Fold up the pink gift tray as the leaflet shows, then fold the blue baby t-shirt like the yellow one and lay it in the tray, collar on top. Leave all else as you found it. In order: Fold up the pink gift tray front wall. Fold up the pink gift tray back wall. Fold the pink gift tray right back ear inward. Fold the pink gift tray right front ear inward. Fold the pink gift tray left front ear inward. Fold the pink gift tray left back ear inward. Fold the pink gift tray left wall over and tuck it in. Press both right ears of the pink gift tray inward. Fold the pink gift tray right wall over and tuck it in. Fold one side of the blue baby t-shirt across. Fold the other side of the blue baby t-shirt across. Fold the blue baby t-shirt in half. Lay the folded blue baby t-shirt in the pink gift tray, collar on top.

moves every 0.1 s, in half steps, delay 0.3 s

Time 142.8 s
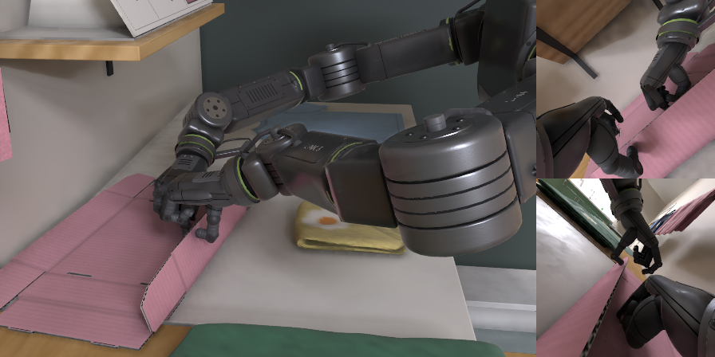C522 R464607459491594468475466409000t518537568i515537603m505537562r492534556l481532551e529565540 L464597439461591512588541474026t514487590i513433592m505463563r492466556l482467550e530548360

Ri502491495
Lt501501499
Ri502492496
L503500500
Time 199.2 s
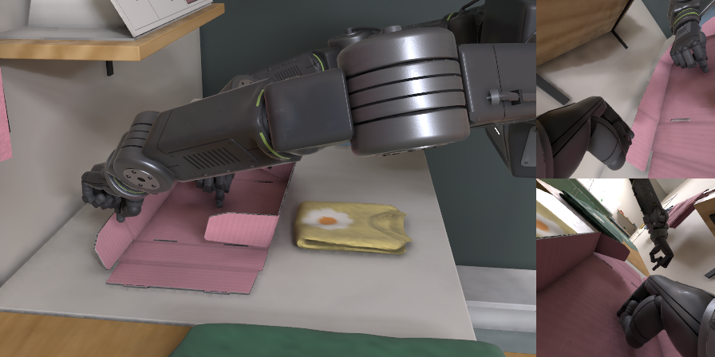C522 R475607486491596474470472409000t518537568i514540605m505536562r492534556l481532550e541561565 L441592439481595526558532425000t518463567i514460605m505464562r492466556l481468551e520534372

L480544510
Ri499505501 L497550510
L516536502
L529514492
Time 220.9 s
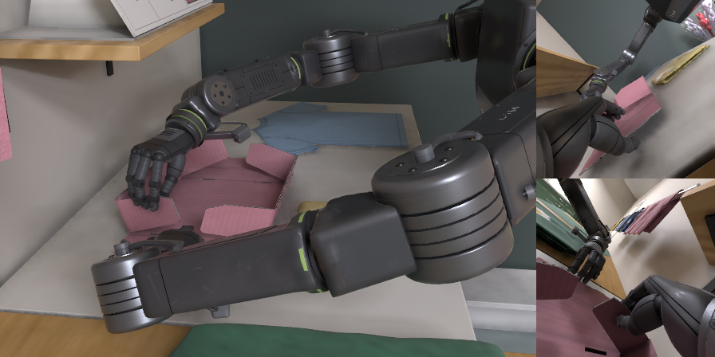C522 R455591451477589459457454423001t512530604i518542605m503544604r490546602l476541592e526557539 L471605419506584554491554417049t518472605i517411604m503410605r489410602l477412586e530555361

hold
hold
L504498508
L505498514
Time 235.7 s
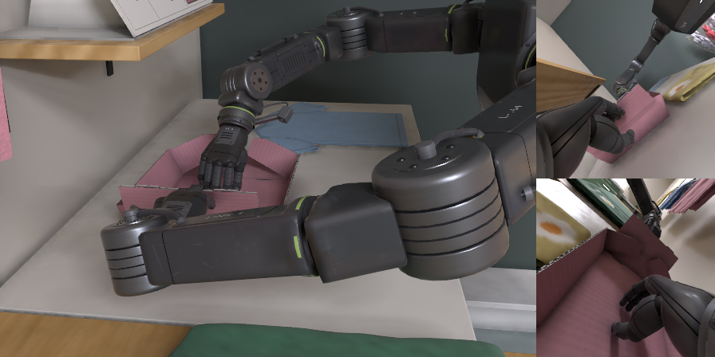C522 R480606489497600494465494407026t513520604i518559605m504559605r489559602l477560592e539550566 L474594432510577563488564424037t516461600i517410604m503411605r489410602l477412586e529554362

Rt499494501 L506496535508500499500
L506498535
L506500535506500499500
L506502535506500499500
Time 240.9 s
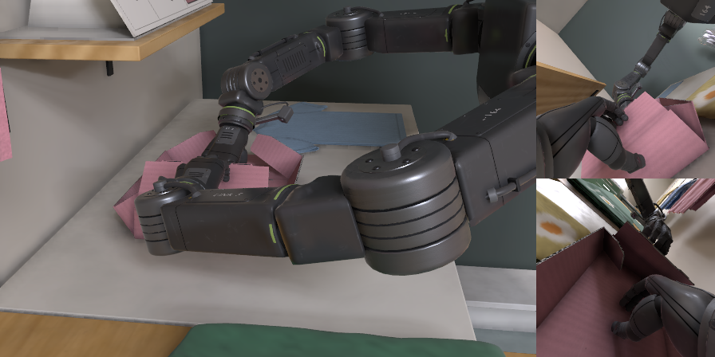C522 R480606489497600494465494407025t513521605i518559605m504559605r489559602l477560592e539550566 L476591454511571570489571430056t512495604i518426605m504425606r490426602l477424591e525557368

L492492444498500499500
Rt500495500 L492494444497498500500
L492496444496496499500
Rt500494500 L492500444494496501500i500499499
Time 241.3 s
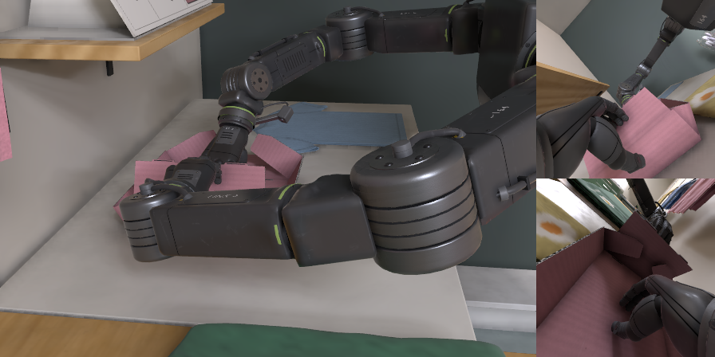C522 R480606489497600494465494407025t513521605i518559605m504559605r489559602l477560592e539550566 L475590446511571570489571430055t512495604i518427606m504426606r490426602l477424591e527555365

L492502444494496501500
R503512500t500495501 L492506444494496501500
L494508445494494501500
Rt500495502 L496506459
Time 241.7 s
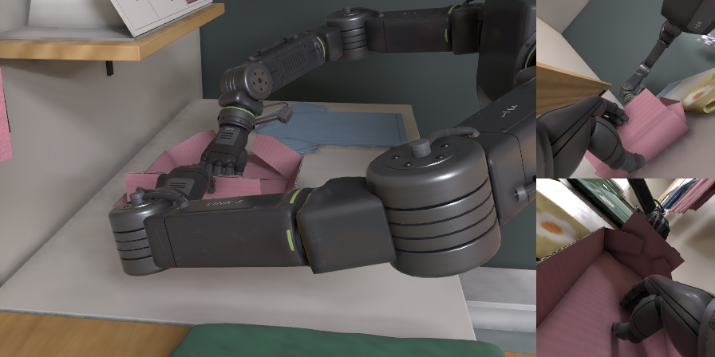C522 R480606489497600494465494407026t513520604i518559605m504559605r489559602l477560592e539550566 L473590436509573568490569428056t512495604i518426605m504426606r490426602l477424591e529554362

Li500500501
Rt500496502
hold
L502500501i500501500
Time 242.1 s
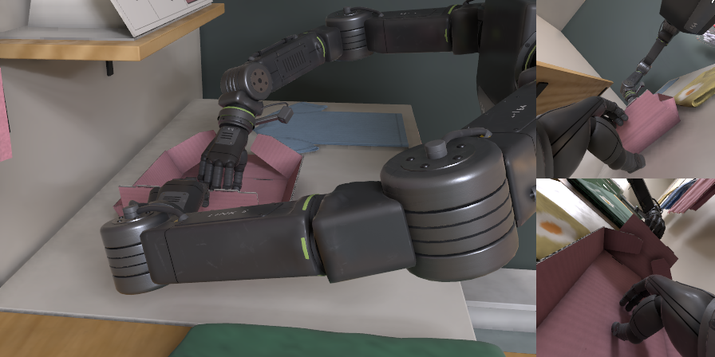C522 R480606489497600494465494407026t513520604i518559605m504559605r489559602l477560592e539550566 L472591428507574567492567426056t512495604i518426605m504426606r490426602l477424591e531554360

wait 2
R500498503494506501500t500494500i500501500m500501500r500502500l500502500
R499482504490512503500t500490500i500505500m500505500r500505500l500505500e507492510
R496470505488516506500t500489500e511486516
R495460504487520508500t500494500e514478521
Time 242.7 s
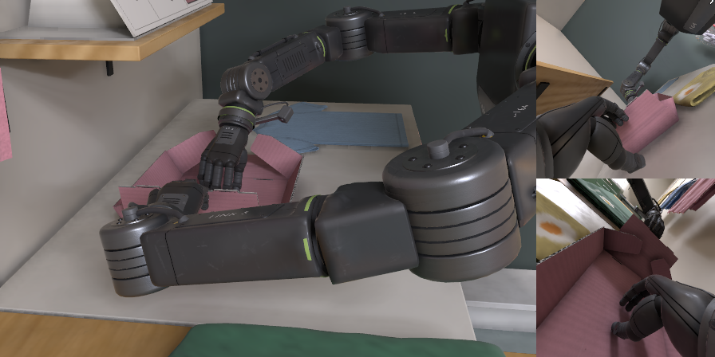C522 R480606489497600494464493407026t513520605i518559605m504559605r489559602l477561592e539550566 L472591428507574567492567426055t512495604i518427606m504426606r490426602l477424591e531554360

R495462504490524507500t500501500 Le496496502
R492468504491526506500t500504500
R485472506494530505500
R482478507494530505500
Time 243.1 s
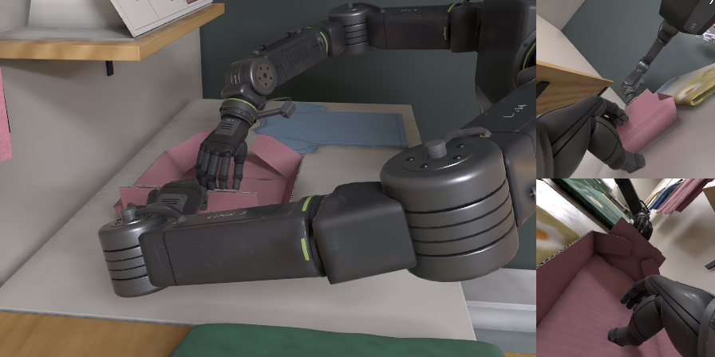C522 R478601490493599488455486412040t512511605i518563605m504563605r489564602l477565592e541547569 L472591428507574567492567426055t512495604i518427606m504426606r490426602l477424591e531553360

R478478509494532505500
R477480510494534505500
R474480511494536505500
R473482512495536506500
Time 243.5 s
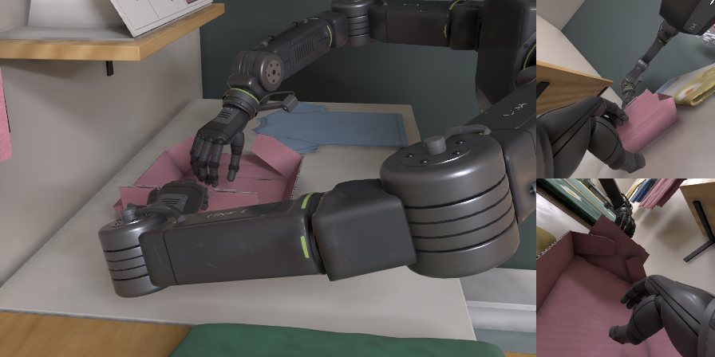C522 R475597491488598486441482422037t513514605i518564605m504564605r489564602l477565592e542543570 L472591428507574567492567426055t512495604i518427606m504426606r490426602l477424591e531553360

R470486513495536506500
R469488511494536508500
R469490511494538508500
R469492511494538508500
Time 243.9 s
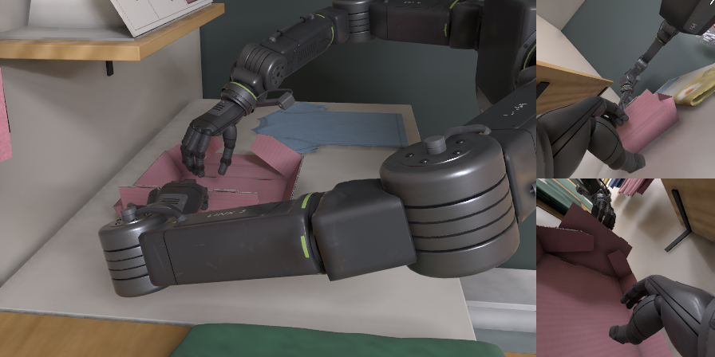C522 R469594493482597486425477438037t513514605i518564605m504564605r489564602l477565592e542542570 L472591428507574567492567426055t512495604i518427606m504426606r490426602l477424591e531553360

R466492512496540505500
R466494512497540500500
R464496511498538499500
R464496511501538498500
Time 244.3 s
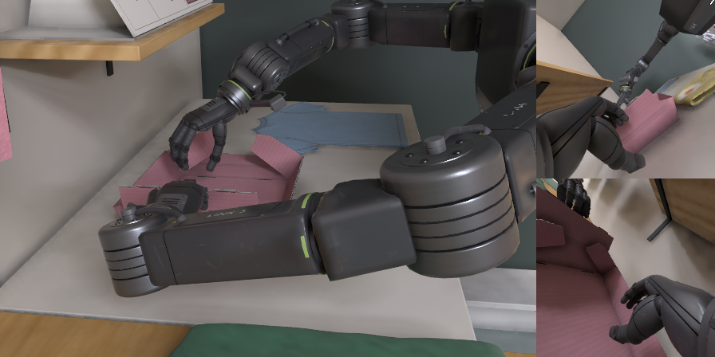C522 R464593494476596488415473454037t513514605i518564605m504564605r489564602l477565592e541546569 L472591428507574567492567426055t512495604i518427606m504426606r490426602l477424591e531553360

R463496509501538498500
R464496511501538498500
R466498509501538498500e475496463
R466498509501536498500e473496459
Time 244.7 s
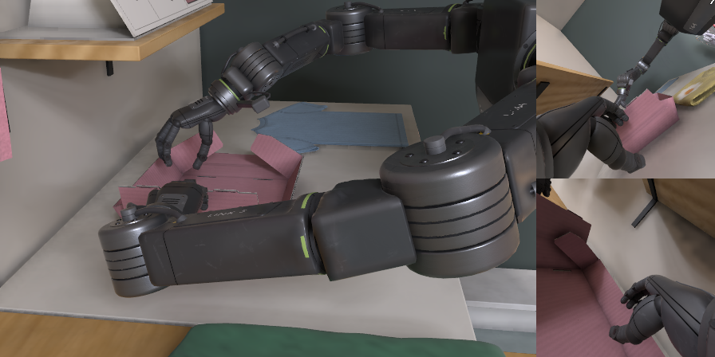C522 R458592496476597493407475474037t513514605i518564605m504564605r489564602l477565592e538548565 L472591428507574567492567426055t512495604i518427606m504426606r490426602l477424591e531553360

R468498509501534498500
R471498508502534497500
R475498506501532496500
R479502504500528493500
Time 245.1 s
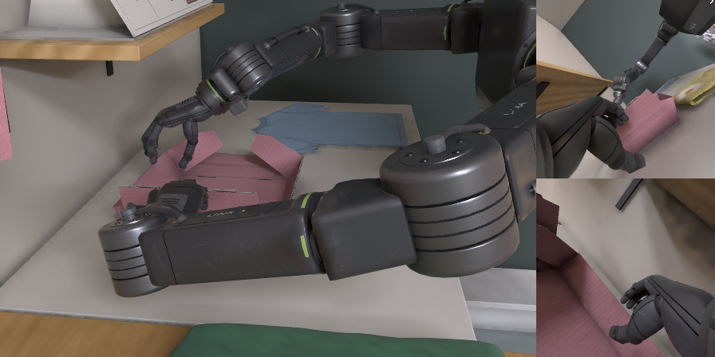C522 R451592498476597499403476496037t513514605i518564605m504564605r489564602l477565592e534548559 L472591428507574567492567426055t512495604i518427606m504426606r490426602l477424591e531552360

R482514504500522487500
R485526503499518484500
R490536503500512487500
R496538502
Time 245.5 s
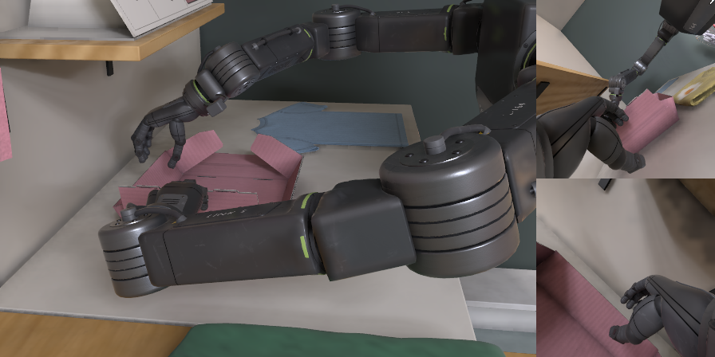C522 R447593499482598502402482511037t513514605i518564605m504564605r489564602l477565592e530548552 L472591428507574567492567426055t512495604i518427606m504426606r490426602l477424591e531552360

R500528503
hold
hold
hold
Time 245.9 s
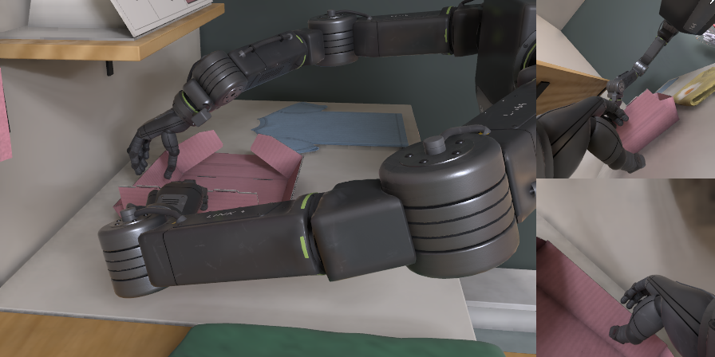C522 R446599499486599503402486515037t513514605i518564605m504564605r489564602l477565592e529551549 L472591428507574567492567426055t512495604i518427606m504426606r490426602l477424591e531552360

hold
Rt500504500i500497500m500497500r500497500l500499500
Rt500506500i500495500m500495500r500494500l500497500
hold
Rt500506500i500495500m500495500r500494500l500497500
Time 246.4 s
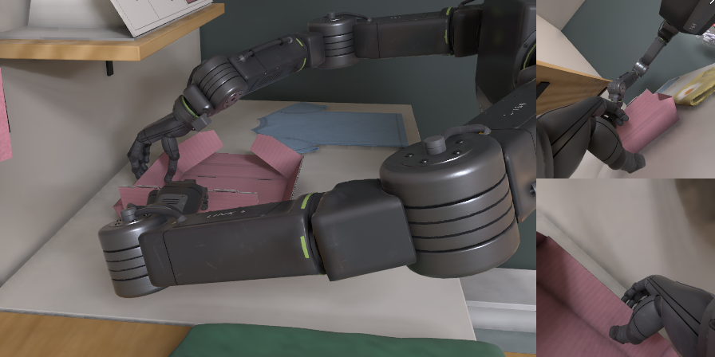C522 R446600499486599503402486515034t513516605i518562605m504562605r489562602l477565592e529551549 L472591428507574567492567426055t512495604i518427606m504426606r490426602l477424591e531552360

Rt500506500i500495500m500495500r500494500l500497500
Rt500506500i500495500m500495500r500494500l500496500
Rt500505500i500495500m500495500r500494500l500496500
Rt500506500i500495500m500495500r500494500l500495500
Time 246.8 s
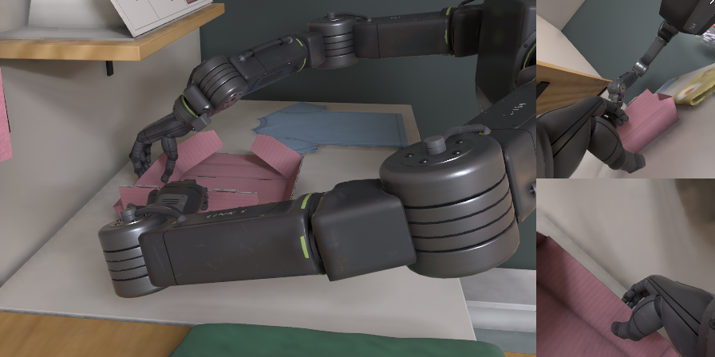C522 R446600499486599503402486515020t513523605i518556605m504556605r489555603l477561592e529551549 L472591428507574567492567426055t512495604i518427606m504426606r490426602l477424591e531553360

Rt500506500i500495500m500495500r500494499l500495500
Rt500506500i500495500m500495500r500494499l500494500
Ri500495500m500495500r500499499l500494500
Rt500501499i500495500m500495500l500494500
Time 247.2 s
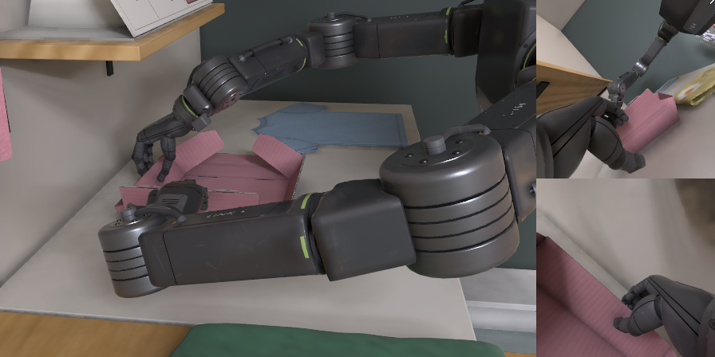C522 R446600499486599503402486515009t513529605i518551605m504551605r489549603l477556592e529551549 L472591428507574567492567426055t512495604i518427606m504426606r490426602l477424591e531553360

Ri500499500m500495500l500499499
Rt500508498i499497499m500499499l501498499
Rt501516496i499495498m500499499
Rt502522493i499492497m500498498r500499500l500499500
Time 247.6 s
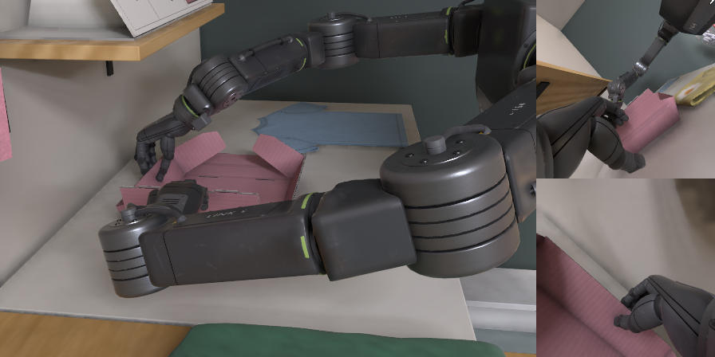C522 R446599499486599503402486515005t513528605i518547606m504545606r489548602l476551592e529551549 L472591428507574567492567426055t512495604i518427606m504426606r490426602l477424591e531552360

Rt502522491i499491496m500496497
R502500501t502520492m500495497r501497499
Rl500498499
Ri500491497
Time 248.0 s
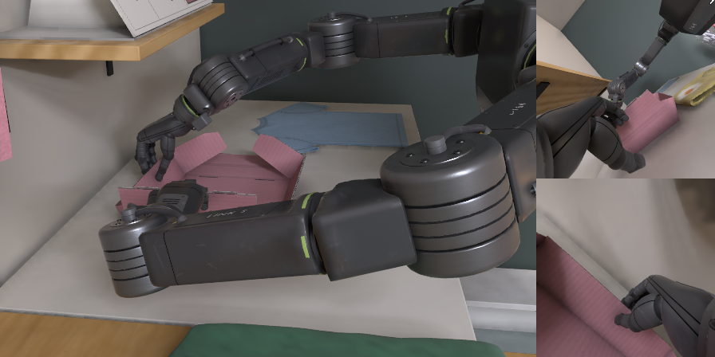C522 R446599499486599503402486515001t513532605i517546605m504546605r489548602l476552592e529551549 L472591428507574567492567426055t512495604i518427606m504426606r490426602l477424591e531553360

hold
hold
hold
hold
hold
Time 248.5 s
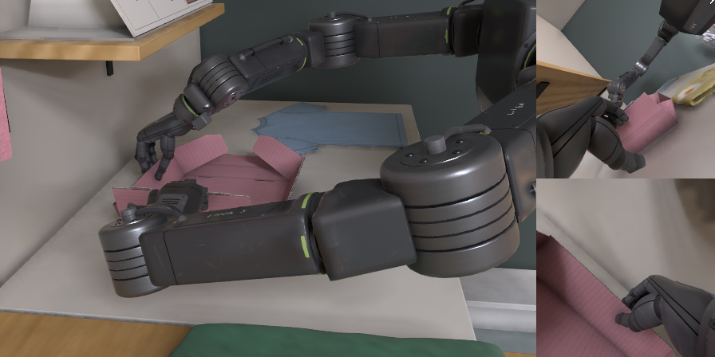C522 R446599499487599502402486515001t512533605i518546605m503546605r490548602l476551591e529551549 L472591428507574567492567426055t512495604i518427606m504426606r490426602l477424591e531553360

R504500501
R508500499
R511500498
R513500500
R513500500
R513500500
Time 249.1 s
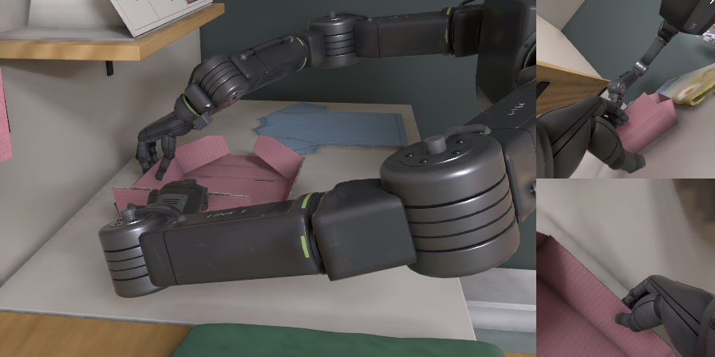C522 R447599499486599503402486515000t512533605i518546605m503546605r490547602l476551591e529551549 L472591428507574567492567426055t512495604i518427606m504426606r490426602l477424591e531553360

hold
R507500500
R507502500
R510502500
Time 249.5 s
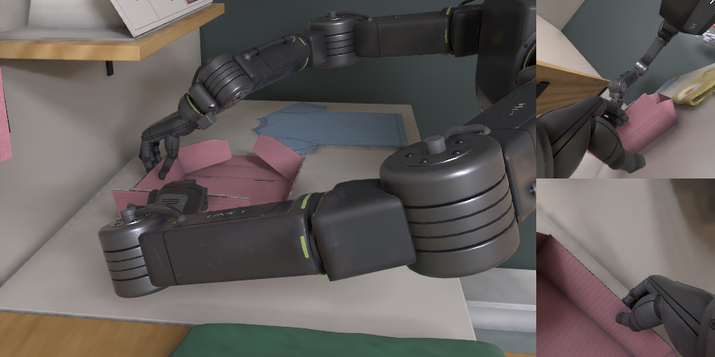C522 R449599498486599503402486515000t513534604i518546605m503546605r490547602l476551591e529551550 L472591428507574567492567426055t512495604i518427606m504426606r490426602l477424591e531553360

R513504500
R516502499
R514502498t502516494i499490496r500498499
R513502500
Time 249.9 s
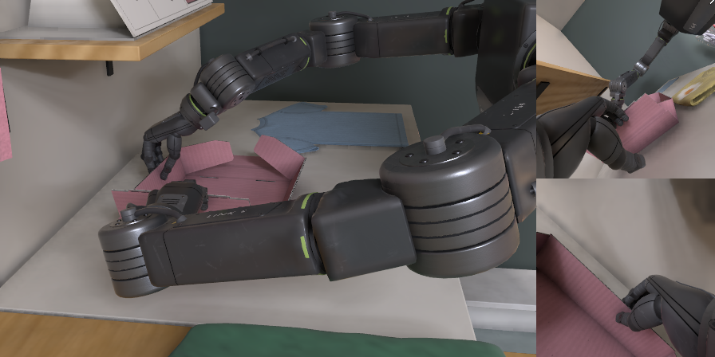C522 R450599498486599503402486515000t513535604i518546605m503546605r490547602l476550591e530551551 L472591428507574567492567426055t512495604i518427606m504426606r490426602l477424591e531553360

hold
hold
hold
hold
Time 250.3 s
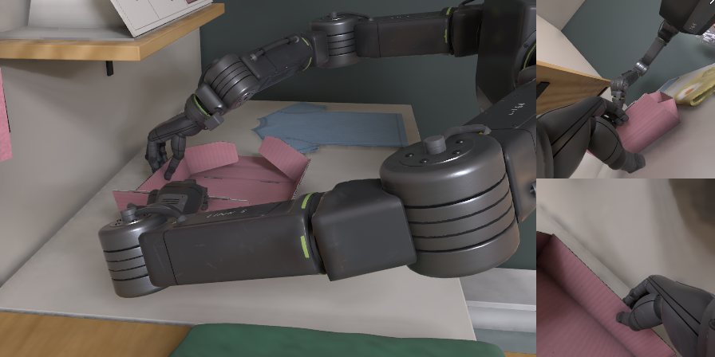C522 R451599498486599502402486515000t513535604i517546605m503546605r490547601l476550591e530551551 L472591428507574567492567426055t512495604i518427606m504426606r490426602l477424591e531553360

R506504502501502506500e500500500
R507504500502502514500e502500504
R510504500503502520500
R510504500503502522500
R510504500503502525500
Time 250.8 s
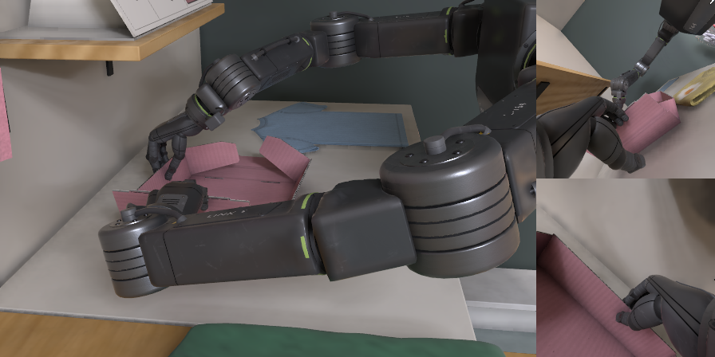C522 R452599498483599503403483516000t513535604i517546605m503546605r490547601l476550591e530551552 L472591428507574567492567426055t512495604i518427606m504426606r490426602l477424591e531552360

R510506500503502525500
R509506502503502525500
R509506502503502522500
R506506502504502518500
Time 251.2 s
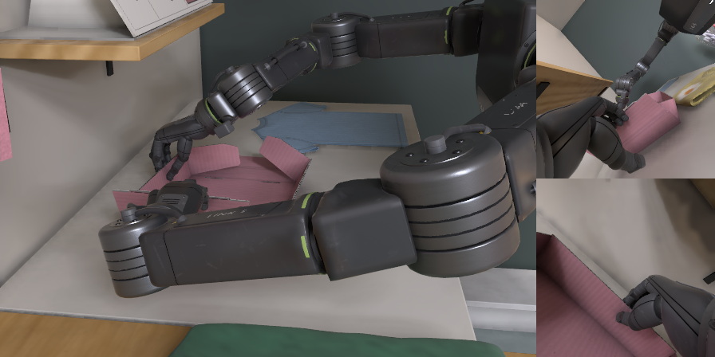C522 R452599498472596505405472516000t513535604i517546605m503546605r490547601l476550591e531552554 L472591428507574567492567426055t512495604i518427606m504426606r490426602l477424591e531552360

R506506502502502514500
hold
hold
hold
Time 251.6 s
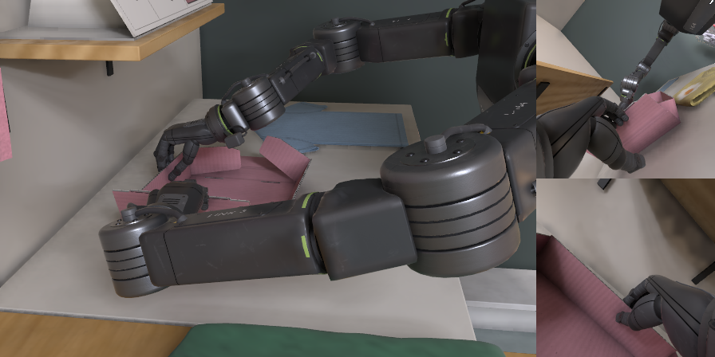C522 R453599497461592507410460516000t513535605i517546605m503546605r490547601l476551591e532555554 L472591428507574567492567426055t512495604i518427606m504426606r490426602l477424591e531552360

hold
L500494513500502500500
Rt501515494r500498499 L499490522501504498500
L500486530503506500500
